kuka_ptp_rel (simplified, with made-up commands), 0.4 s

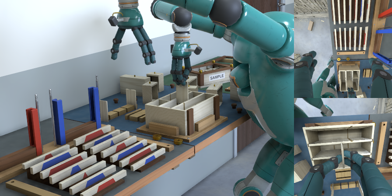R joints 127 51 -75 122 105 -84 55, 369 -19 174, 4 6 -100, 72 69 7, 0, tips 0 -8 145, 12 7 147, -12 8 147. L joints 138 63 -87 64 -69 107 -17, 583 247 328, -1 0 -100, 63 -77 -1, 126, tips 0 75 145, 12 -74 147, -12 -74 147. Torso joints 390. Base. Camera 753 1672 598, -14 -95 -27, -99 16 -5

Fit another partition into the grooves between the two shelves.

R: PTP_REL {A1 -4.56, A2 -1.70, A3 -4.89, A4 1.77, A5 -7.56, A6 4.41, A7 1.83}
R: SET_thumb({thumb_x 0.0, thumb_y 5.2, thumb_z -3.5})
R: SET_index({index_x 0.0, index_y -4.1, index_z -3.6})
R: SET_middle({middle_x 0.0, middle_y -4.5, middle_z -2.4})
L: PTP_REL {A1 -0.31, A2 0.02, A3 -0.07, A4 0.16, A5 0.03, A6 -0.24, A7 0.02}
SET_torso({t1 1.5})
